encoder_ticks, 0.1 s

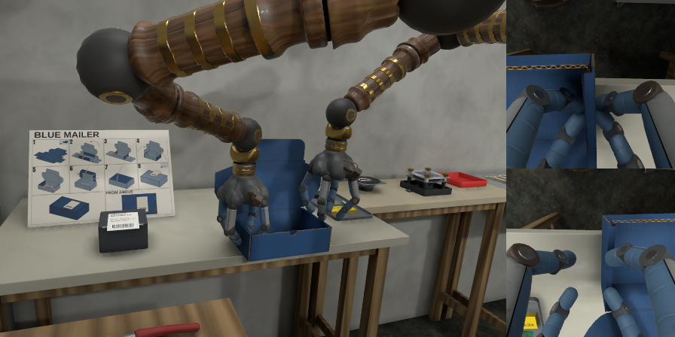R joints 25 98 -125 113 81 -52 53, 566 -57 91, 3 4 -100, 81 58 5, 61, tips 0 -40 179, 41 -1 179, 0 41 179, -41 0 179. L joints 47 77 -114 107 70 -72 10, 603 199 37, 0 0 -100, -58 82 0, 19, tips 0 20 171, 20 -4 171, 4 -19 170, -12 7 172. Torso joints 450. Base. Camera -192 643 457, 84 -49 -24, -50 -87 5
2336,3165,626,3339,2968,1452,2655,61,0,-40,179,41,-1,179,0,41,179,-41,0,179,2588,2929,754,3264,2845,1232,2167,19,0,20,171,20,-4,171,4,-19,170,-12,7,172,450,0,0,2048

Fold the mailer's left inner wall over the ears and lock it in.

2328,3162,620,3336,2957,1448,2669,61,0,-40,179,52,2,183,0,41,178,-40,0,179,2585,2929,755,3264,2846,1231,2169,3,0,17,169,10,-2,165,2,-12,166,6,1,160,450,0,0,2048
